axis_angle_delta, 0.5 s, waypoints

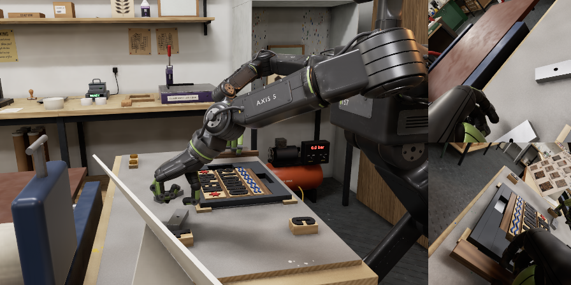R 389 -185 42, 1 10 -99, 2 99 10, 8, tips 18 31 106, 18 63 107, 7 45 63, -10 41 57, -22 41 52. L 609 173 51, 3 -2 -100, -93 37 -4, 15, tips 17 -26 107, 17 -68 108, 6 -43 74, -10 -40 66, -21 -39 60. Base. Camera 657 906 386, -17 -95 -26, -98 18 -2

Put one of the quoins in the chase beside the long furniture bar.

right position: 4.5 5.9 1.9; rotation: -0.92 0.39 0.09 6.1; gripper: 0.0; thumb: 0.1 0.9 -0.4; index: 0.1 -0.7 -0.3; middle: 0.0 0.0 0.0; ring: 0.0 0.1 -0.1; little: 0.0 0.0 0.0
left position: 0.0 0.0 0.0; gripper: 1.5; thumb: 0.1 0.0 0.1; index: 0.0 0.0 0.0; middle: 0.0 0.0 0.0; ring: 0.0 0.0 0.0; little: 0.0 0.0 0.0
base: 0.0 0.0 0.0
